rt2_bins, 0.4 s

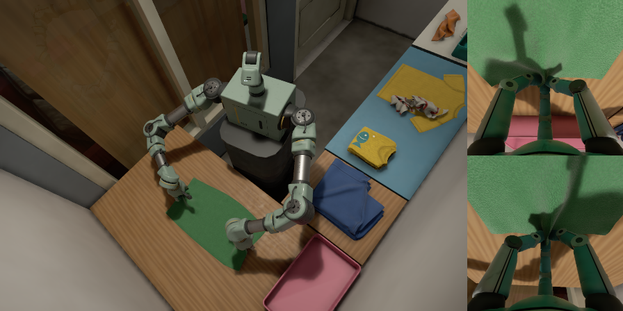R 488 -260 819, -2 -13 -99, 81 -58 6, 3, tips 0 -7 146, 10 7 145, -7 5 147. L 549 188 820, 2 14 -99, -94 -32 -7, 0, tips 0 7 145, 11 -7 144, -3 -2 146. Base. Camera 674 439 2204, -32 -35 -88, -50 85 -16

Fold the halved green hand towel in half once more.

0 116 130 162 127 128 127 198 128 128 128 128 128 128 128 128 128 116 130 161 128 128 128 203 128 128 128 128 128 128 128 128 128 128 128 128
